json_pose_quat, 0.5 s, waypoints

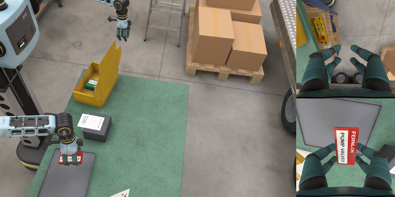R 454 -425 116, 3 -11 -99, -22 97 -11, 44, tips 19 -29 130, 19 31 131, -19 30 131, -19 -29 131. L 491 384 142, 5 -5 -100, 7 100 -5, 23, tips 19 20 131, 19 -19 131, -19 -19 131, -19 20 131. Base. Camera 789 -852 1135, -6 62 -78, 99 16 6
{"right": {"position": [0.454, -0.425, 0.116], "rotation": [0.007, -0.109, 0.992, -0.056], "gripper": 0.044, "thumb": [0.019, -0.029, 0.130], "index": [0.019, 0.031, 0.131], "middle": [-0.019, 0.030, 0.131], "ring": [-0.019, -0.029, 0.131]}, "left": {"position": [0.491, 0.384, 0.142], "rotation": [0.026, 0.034, 0.999, -0.025], "gripper": 0.023, "thumb": [0.019, 0.020, 0.131], "index": [0.019, -0.019, 0.131], "middle": [-0.019, -0.019, 0.131], "ring": [-0.019, 0.020, 0.131]}, "base": [0.000, 0.000, 0.000]}

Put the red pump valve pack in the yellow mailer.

{"right": {"position": [0.425, -0.221, 0.127], "rotation": [0.003, -0.039, 0.998, -0.052], "gripper": 0.029, "thumb": [0.019, -0.014, 0.127], "index": [0.019, 0.007, 0.124], "middle": [-0.019, 0.007, 0.124], "ring": [-0.019, -0.007, 0.124]}, "left": {"rotation": [0.027, 0.034, 0.999, -0.026]}}
